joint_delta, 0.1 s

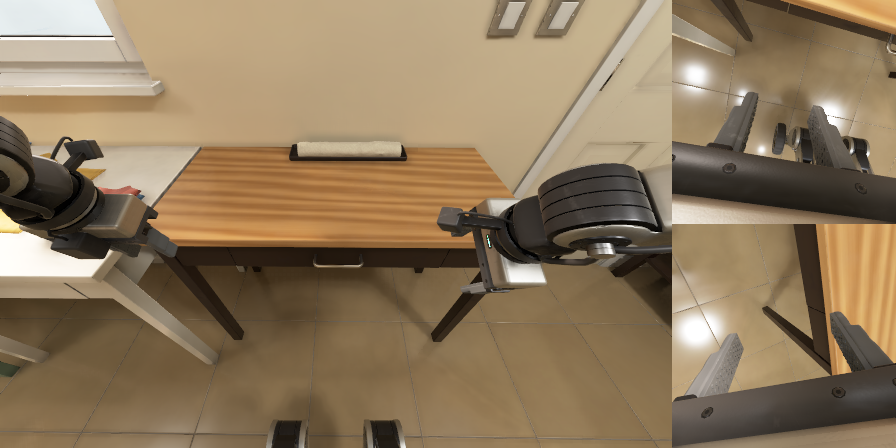R joints 117 64 -124 143 -114 71 -7, 356 -217 932, 40 1 -92, 92 -1 40, 86. L joints 111 83 -106 136 -98 81 54, 355 296 962, 29 -1 -96, 0 -100 1, 50. Torso joints 385. Base. Head 0 46. Camera 121 0 1260, 70 0 -72, 0 -100 0

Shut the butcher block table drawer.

R550566513476606535380504 B500500500
